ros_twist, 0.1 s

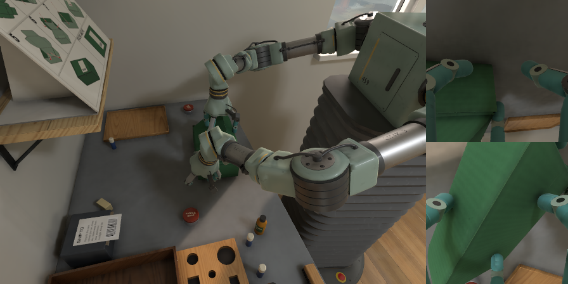R 543 -71 143, -1 3 -100, 99 11 -1, 106, tips 0 -62 146, 52 30 147, -53 31 147. L 611 60 53, 20 -32 -93, 70 71 -9, 64, tips 0 40 146, 35 -20 147, -35 -19 146. Base. Camera 589 594 696, -3 -74 -67, -100 3 2

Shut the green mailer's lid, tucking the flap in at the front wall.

right_twist: {linear: {x: 0.018, y: -0.003, z: -0.062}, angular: {x: -0.07, y: -0.10, z: 0.02}}
right_gripper: {position: 0.091}
right_thumb: {thumb_x: 0.000, thumb_y: 0.000, thumb_z: 0.000}
right_index: {index_x: 0.000, index_y: 0.000, index_z: 0.000}
right_middle: {middle_x: 0.000, middle_y: 0.000, middle_z: 0.000}
left_twist: {linear: {x: 0.000, y: 0.000, z: 0.000}, angular: {x: 0.00, y: 0.00, z: 0.00}}
left_gripper: {position: 0.064}
left_thumb: {thumb_x: 0.000, thumb_y: 0.000, thumb_z: 0.000}
left_index: {index_x: 0.000, index_y: 0.000, index_z: 0.000}
left_middle: {middle_x: -0.002, middle_y: -0.014, middle_z: 0.003}
cmd_vel: {linear: {x: 0.000, y: 0.000}, angular: {z: 0.00}}
